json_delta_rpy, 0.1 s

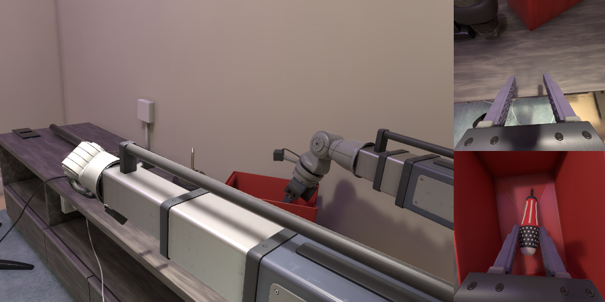R 602 -251 48, 41 12 -90, 29 -96 0, 34. L 698 40 77, -1 -63 -78, -100 1 0, 50. Camera 133 440 493, 65 -69 -32, -71 -70 6

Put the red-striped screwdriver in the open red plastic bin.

{"right": {"position": {"x": -1.6, "y": -0.1, "z": -4.0}, "rotation": {"roll": -0.8, "pitch": 3.8, "yaw": -0.1}, "grip": 0.40}}
